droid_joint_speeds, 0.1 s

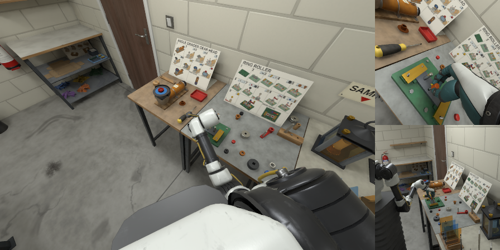R joints 7 4 101 -23 -78 39, 465 -328 76, 2 -6 -100, 77 -64 5, 7, tips 15 36 124, 24 58 125, 6 59 125, -10 43 55, -22 42 50. Torso joints 456. Base. Head -22 52. Camera 60 -32 701, 57 -23 -79, -38 -93 0

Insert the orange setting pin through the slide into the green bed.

[-0.03, 0.00, -0.04, 0.00, 0.06, 0.03, 1.00, 0.000, 0.000, 0.000, 0.000, 0.000, 0.000, 0.000, 0.000, 0.000, 0.000, 0.000, 0.000, 0.000, 0.000, 0.000, 0.000, 0.000, 0.000, 0.00, 0.00, 0.00]
